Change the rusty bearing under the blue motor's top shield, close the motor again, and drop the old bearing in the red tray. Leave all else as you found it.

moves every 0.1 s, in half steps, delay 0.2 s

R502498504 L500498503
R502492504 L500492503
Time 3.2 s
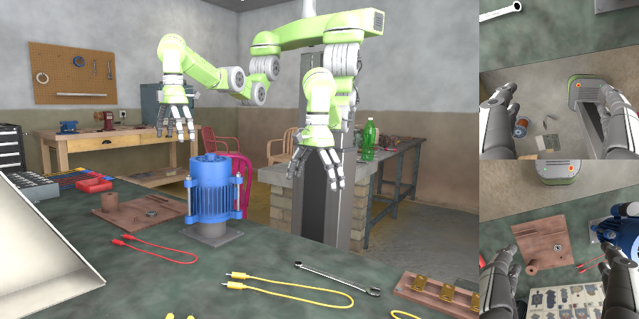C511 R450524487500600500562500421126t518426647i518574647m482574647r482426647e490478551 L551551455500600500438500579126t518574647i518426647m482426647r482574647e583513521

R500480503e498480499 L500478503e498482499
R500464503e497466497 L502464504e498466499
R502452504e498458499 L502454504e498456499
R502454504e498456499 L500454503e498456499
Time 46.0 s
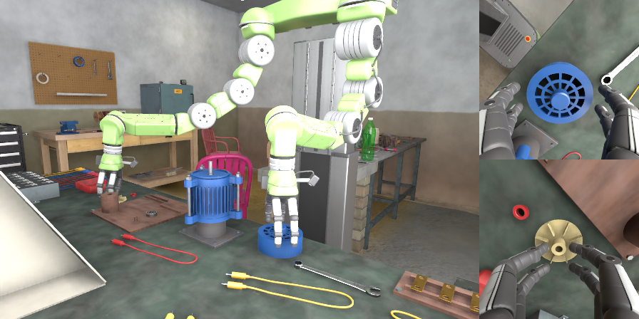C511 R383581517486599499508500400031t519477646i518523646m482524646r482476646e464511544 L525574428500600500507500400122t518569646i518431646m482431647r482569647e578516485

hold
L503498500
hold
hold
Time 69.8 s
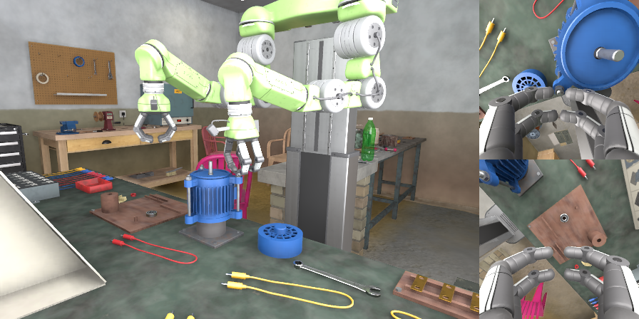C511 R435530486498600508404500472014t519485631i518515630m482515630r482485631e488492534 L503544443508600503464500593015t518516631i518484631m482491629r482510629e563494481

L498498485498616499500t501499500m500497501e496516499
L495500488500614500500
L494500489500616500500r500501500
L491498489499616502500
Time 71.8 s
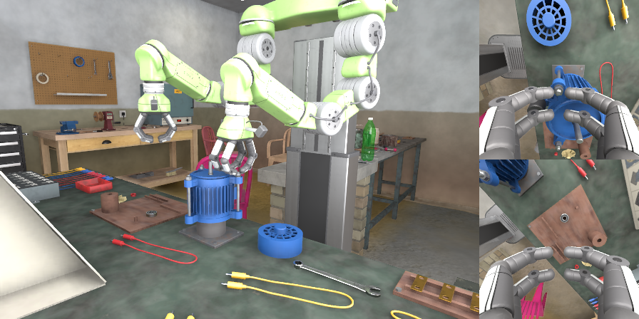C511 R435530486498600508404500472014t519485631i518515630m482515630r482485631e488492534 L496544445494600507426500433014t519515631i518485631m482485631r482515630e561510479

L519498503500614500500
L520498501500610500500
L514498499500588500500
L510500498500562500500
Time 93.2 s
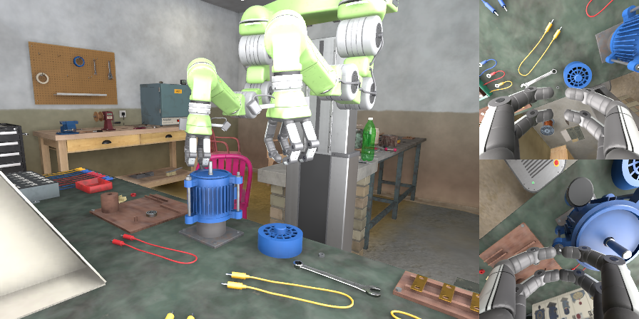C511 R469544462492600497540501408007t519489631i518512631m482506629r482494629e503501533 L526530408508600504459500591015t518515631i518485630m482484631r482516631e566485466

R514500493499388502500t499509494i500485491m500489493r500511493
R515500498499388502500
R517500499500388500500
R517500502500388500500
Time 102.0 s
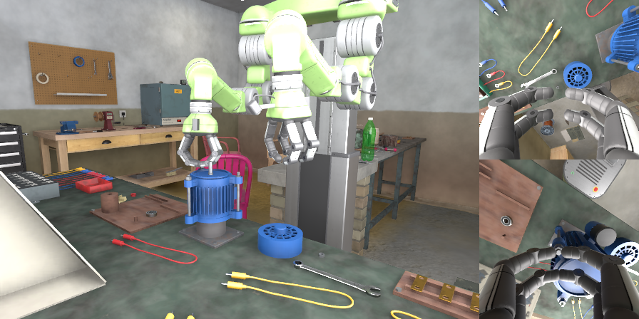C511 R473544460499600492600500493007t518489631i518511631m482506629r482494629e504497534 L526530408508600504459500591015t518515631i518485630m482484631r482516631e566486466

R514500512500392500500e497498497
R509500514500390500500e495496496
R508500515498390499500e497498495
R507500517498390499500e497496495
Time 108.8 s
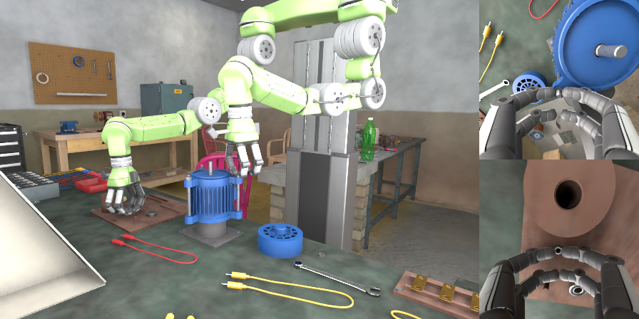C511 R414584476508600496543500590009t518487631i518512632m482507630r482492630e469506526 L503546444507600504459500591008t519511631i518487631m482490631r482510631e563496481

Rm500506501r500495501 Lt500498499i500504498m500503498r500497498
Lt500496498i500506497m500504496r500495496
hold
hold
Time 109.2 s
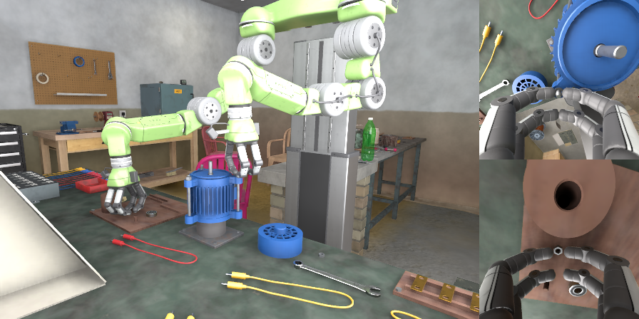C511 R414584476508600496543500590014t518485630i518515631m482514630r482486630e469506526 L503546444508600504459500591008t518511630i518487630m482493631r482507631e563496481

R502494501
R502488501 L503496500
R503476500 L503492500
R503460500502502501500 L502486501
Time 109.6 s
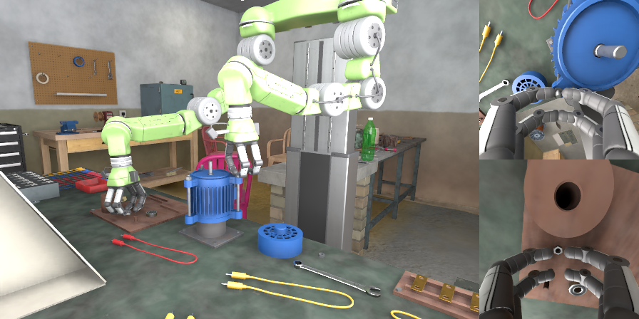C511 R414584476508600496543500590015t518484630i518515631m482515631r482485631e469506526 L503546444508600504459500591008t518511630i518487630m482494629r482506629e563496481

R503438503502510501500 L502482501
R503420503500524500500 L503476503
R506414500500554500500 L504454501
R510414498501582498500 L510436498500502500500e492466493
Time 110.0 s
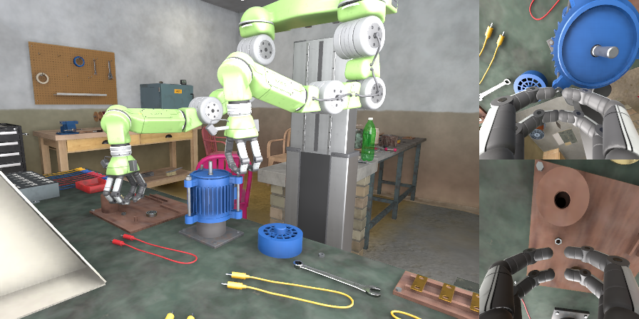C511 R414574476507600496548500588015t518484630i518515631m482515631r482485631e470506527 L503543444508600504459499591008t518511630i518487630m482494629r482506629e563495481

R515418495501594498500 L538444477500512500500e508482491
R519424490501596498500 L568468456500522500500e525500493
R524432484500598500500 L587490443500526500500
R527436481500598500500 L591502441498526499500
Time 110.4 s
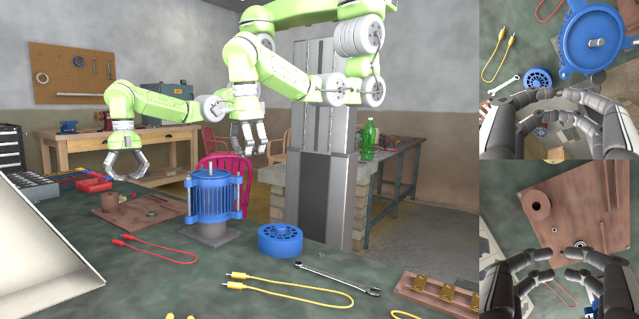C511 R416556475503600492589500545015t518484630i518515631m482515631r482485631e473504528 L508532441508600503465500594008t518511630i518487630m482494629r482506629e564490481

R534442479500596497500 L591508444498526499500
R537448476500596497500 L588514447500528497500
R539456473501596498500 L587522449500528497500
R543460469500596500500 L584530449500530500500
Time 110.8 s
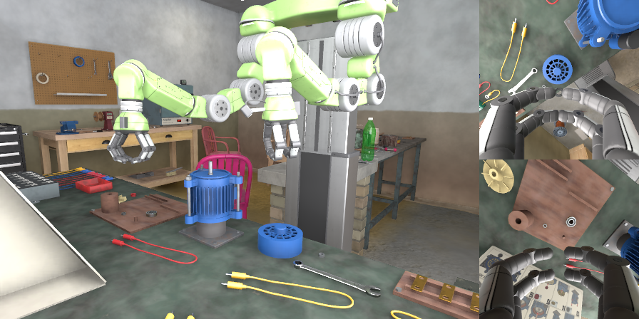C511 R422542470497600491596500474015t518484630i518515631m482515631r482485631e477504527 L527533428508600501484500599008t518511630i518487630m482494629r482506629e572493480

R550464464500596500500e519488472 L582542452500532500500e524546494
R554472462500596500500e524474473 L578552456498532499500e521544497
R560478459501598498500e528462474 L568566464498534499500e520544501
R564482457498598499500e528458474 L559576472498534499500e519546506
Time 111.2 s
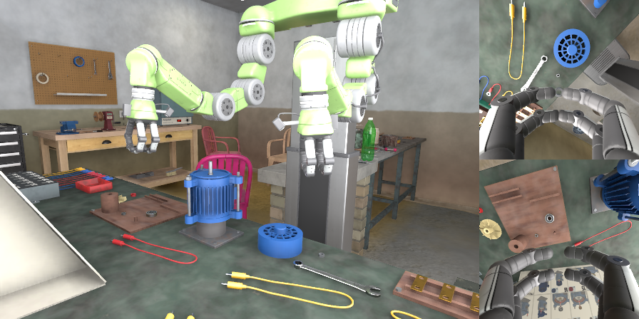C511 R432534463492600495554500416015t518484630i518515631m482515631r482485631e481503522 L545541417508600500507499600008t518511630i518487630m482494629r482506629e578501479

R569488454498596499500e526466467 L547588480498534499500e516554509
R572494451500596500500e526472464 L535594488497532500500e506536505
R573498447500598500500e524472460 L520598496497526500500
R573498447498598499500 L511598502497522500500
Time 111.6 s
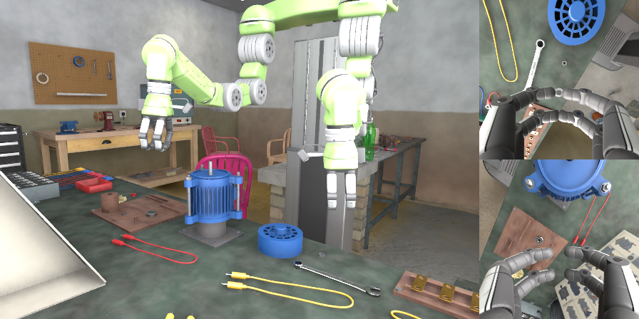C511 R446532453491600502485500401015t518484630i518515631m482515631r482485631e487495516 L557558411508600498532499595008t518511630i518487630m482494629r482506629e582511480

R572502451498598499500 L505592504
R568504453497594500500e519486460 L499576502497504500500
R550528467499578502500 L499560504
R531546482500558500500 L499540504
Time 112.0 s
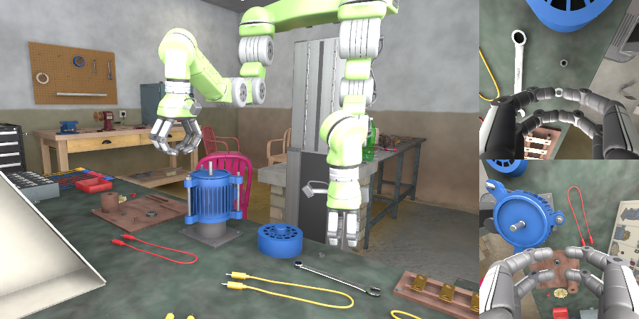C511 R462532441495600507422500437015t518484630i518515631m482515631r482485631e492491507 L559579410508600497543499590008t518511630i518487630m482494629r482506629e584519483

R512552495498532499500 L499522504
R503544503 L499510504
R499528504497502500500
R499512504
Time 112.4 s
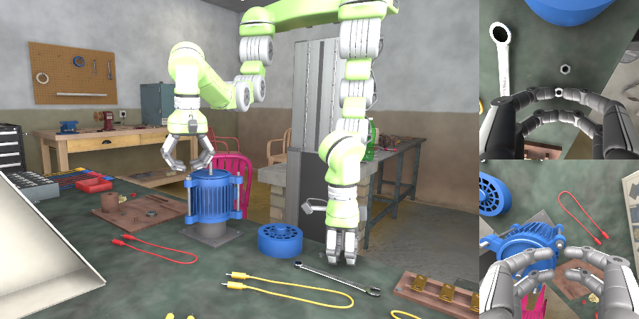C511 R468541437497600509405500468015t518484630i518515631m482515631r482485631e495494502 L559587410508600496544500590008t518511630i518487630m482494629r482506629e585522484

R500504503 L500498503
hold
hold
hold
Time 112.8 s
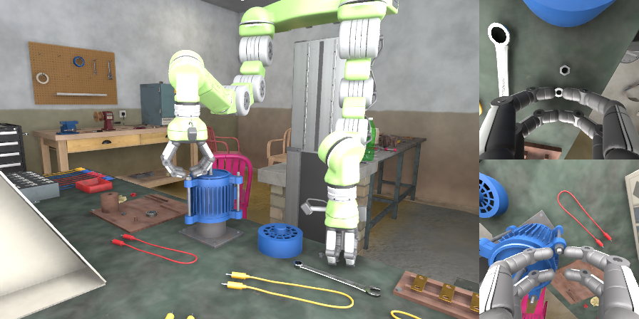C511 R468544437497600508405500469015t518484630i518515631m482515631r482485631e495497503 L559587410508600496544500590008t518511630i518487630m482494629r482506629e585522484

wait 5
R498498506
hold
hold
hold
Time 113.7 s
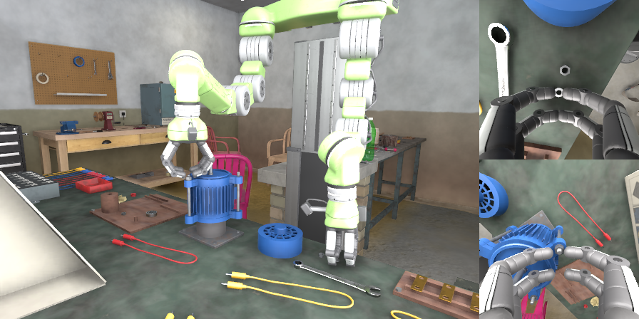C511 R467544437497600508405500469015t518484630i518515631m482515631r482485631e495498503 L559587410508600496544500590008t518511630i518487630m482494629r482506629e585522484

Rt501506500i500495500m500495500r500505500 Lt500498499i500503499m500502499r500498499
Lt500499500i500501500m500501500r500499500
Ri500495500m500495500r500505500 Lt500501500i500499500m500499500r500501500
Rt500499500i500495500m500495500r500505500 Lt500502500i500498500m500498500r500502500
R499500504500498500500i500499500m500495500r500505500 Lt500503500i500497500m500497500r500503500
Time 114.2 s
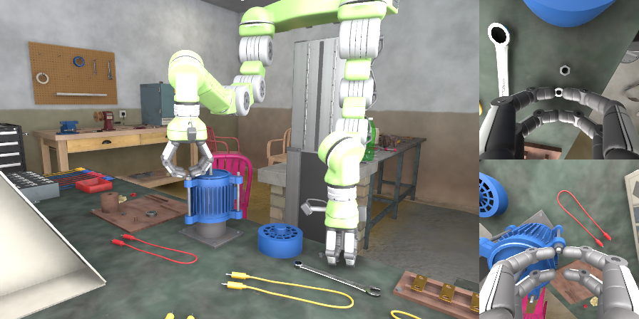C511 R467544437497600508405500469008t519488631i518512631m482512631r482488631e495498503 L559587410508600496544500590008t518511630i518487631m482493629r482506629e585522484

Ri500500499m500495500r500505500 Lt500504500i500496500m500493500r500508500
Rt500503499i500495497m500497498r500503498 Li500498500m500493501
Rt500504498i500494496m500496496r500504496 Li500499500r500506501
R502498504500498500500t500505498i500492497m500495496r500504496 Li500501500
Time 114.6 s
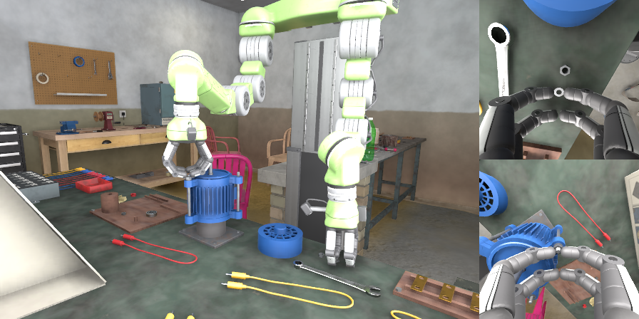C511 R467544437497600508405500468007t519488631i518511631m482507631r482493631e495498504 L559587410508600496544500590014t518514631i518484631m482490630r482509630e585522484

R500498503500494500500i500491496r500505497
R500498503500488500500t500505497m500495497r500505497
R500498503500482500500t500506497i500490495m500494497r500506497
R499500502500474500500t500506496i500489494m500493496r500507496
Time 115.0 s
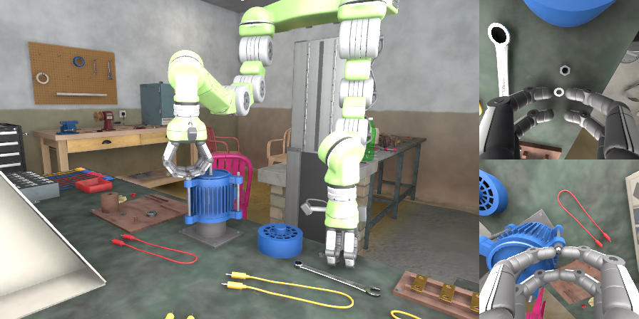C511 R467544437497600508406500466007t519488631i518511631m482506629r482494629e495498504 L559587410508600496544500590016t518516630i518484631m482485630r482515630e585522484

R497500500500464500500t500507496i500488493m500492496r500508496
R496500499500452500500i500487492m500492495r500508495
R494500498500438500500
R494500495500416500500t500508495i500485491m500490494r500510494
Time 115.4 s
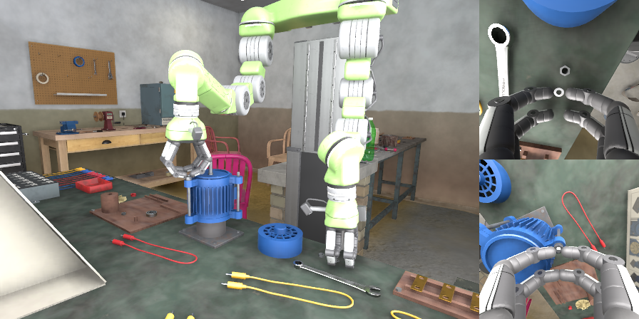C511 R466544437495600508414500449007t519489631i518511631m482506629r482494629e495497504 L559587410508600496544500590016t518516630i518484631m482485630r482515631e585522484

R494500492500396500500
R496500489500388500500t500509494i500483490m500489493r500511493
R501500490500386500500i500483489m500488492r500512492
R504500490500386500500t500510494i500482489m500487492r500513492
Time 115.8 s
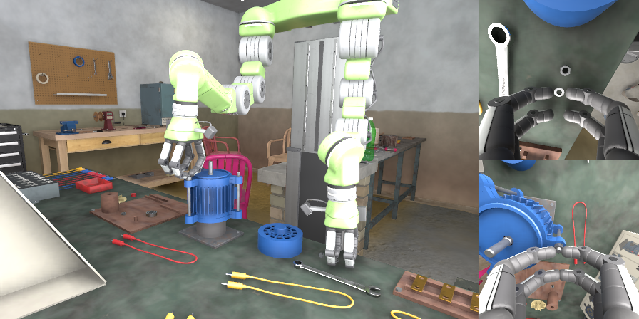C511 R464544435492600504459500409006t519489631i518511631m482506629r482494629e495496504 L559587410508600496544500590016t518516630i518484631m482485630r482515631e585522484

R508500491500386500500t500510493i500481487m500486491r500513491
R511500494500386500500
R512500495500386500500t499511492i500479486m500485490r500515490
R515500498500386500500
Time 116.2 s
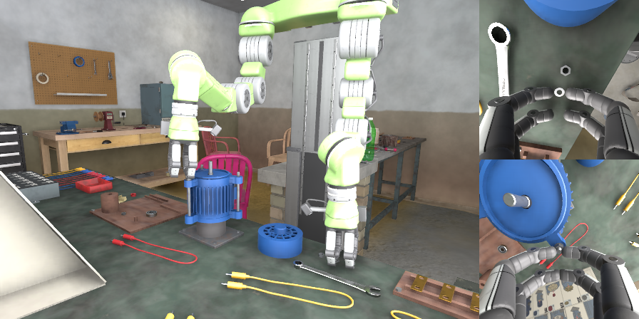C511 R464544431492600496541500409006t519489631i518511632m482506629r482494629e495496505 L559588410508600496544500590016t518516630i518484631m482485630r482515631e585522484

R517500502500386500500t500512492i500478485m500484489r500516489
R516500503500388500500t500513491i500478484m500483488r500517488
R516500506500388500500
R515500510500386500500t500514490i500476483m500482488r500517488
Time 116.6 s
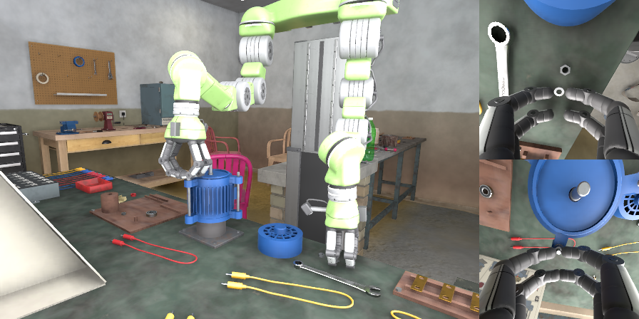C511 R467544428497600492596500470006t518489631i518511632m482505629r482495629e495494506 L559587410508600496544500590016t518516630i518484631m482485630r482515631e585522484

R515500513500386500500e496476499
R512500516500388500500e496470499 Le497506495
R510502519500388500500
R507502519500388500500
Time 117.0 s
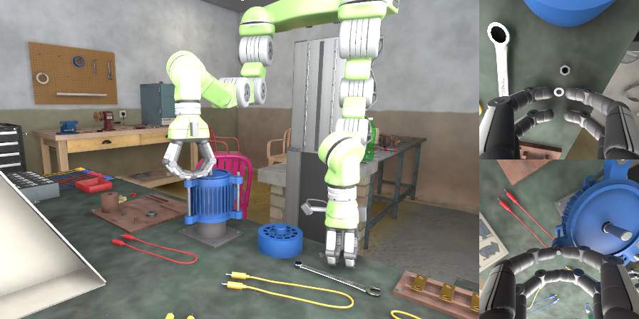C511 R471544429504600493585500552006t518489631i518511632m482505629r482495629e495490506 L559587410508600496544500590016t518516630i518484631m482485630r482515631e585521484

R503502521501388498500
R500502521501386498500e495486493
R497502521500386500500e497498495
R493502520500388500500e498504496 Le500498497
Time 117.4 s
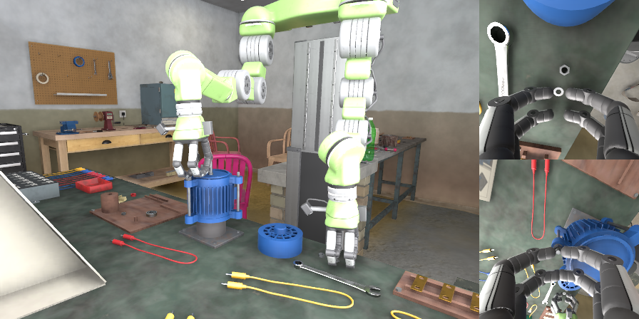C511 R473544432508600498518500598006t518488631i518510632m482505629r482495629e495485506 L559587410508600496544500590015t518516630i518484631m482485630r482515631e585523484

R491502519501388498500e498498493
R488502516501388498500e498496493
R487502515500388500500e500500497
R485502511500388500500e501498498
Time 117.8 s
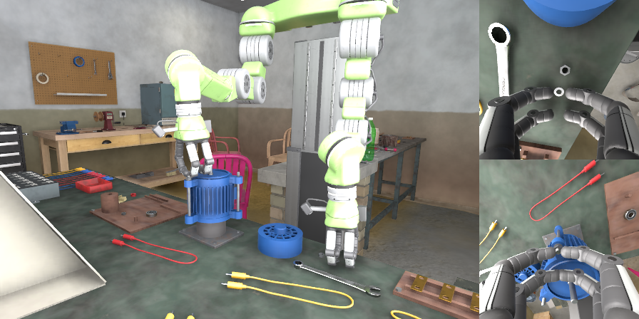C511 R472544436507600505438500578006t518488631i518510632m482505629r482495629e495484505 L559587410508600496544500590015t518516630i518484631m482485630r482515631e585523484

R485502508502392501500e500496497
R488502508502412501500e501502498
R492502506502438501500
R496502505500468500500
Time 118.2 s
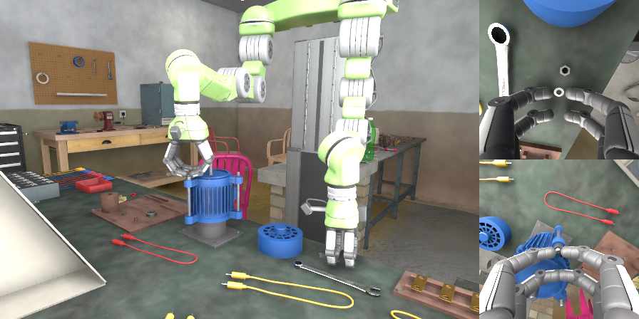C511 R469544437501600508400500507006t518488631i518511632m482505629r482495629e495483505 L559587410508600496544500590015t518516630i518484631m482485630r482515631e585522484

hold
hold
hold
Rt500508495i500487492m500490494r500510494 L499496502
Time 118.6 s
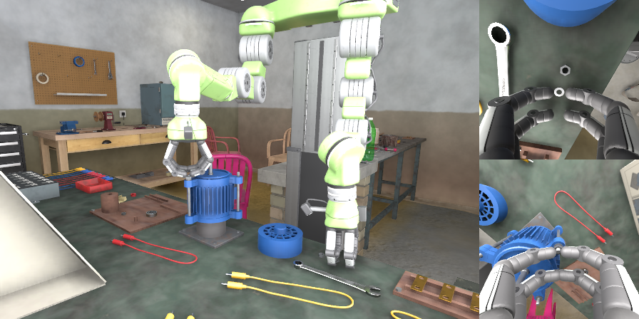C511 R468544437498600508402500478006t518489631i518511632m482505629r482495629e495484505 L559587410508600496544500590015t518516630i518484631m482485630r482515631e585522484

Rt500501500i500499500m500499500r500501500 L499490502
R502502507501508498500t500499500i500501500m500501500r500499500 L500476503
R505502507501520498500t500498500i500502500m500501500r500499500 L500462503
R509502505502556501500t500497500i500502500m500502499r500498499 L500440503
R513500503502596501500t500496500i500503500m500502499r500498499 L500420503500504500500
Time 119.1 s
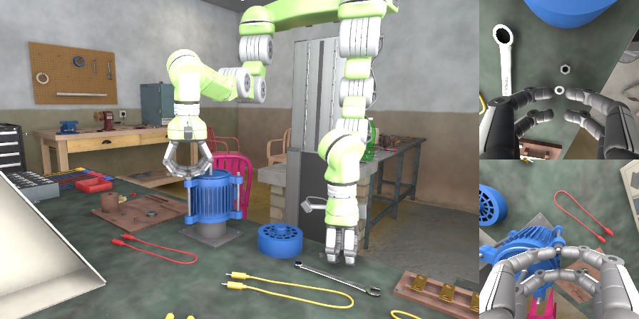C511 R468544437499600508402500480007t518489631i518511632m482507630r482494630e495484505 L559585410508600496544500590015t518516630i518484631m482485630r482515631e585522484

R514498499500614500500i500505500m500507500r500493500 L497404500500520500500e493478486
R514498496499614502500i500503499r500493501 L493394496501540498500e490474481
R512498492499614502500t500500499i500501499 L483392496501554498500e488466477
R511498491500616500500m500503501r500497501 L473392495501562498500e484458473
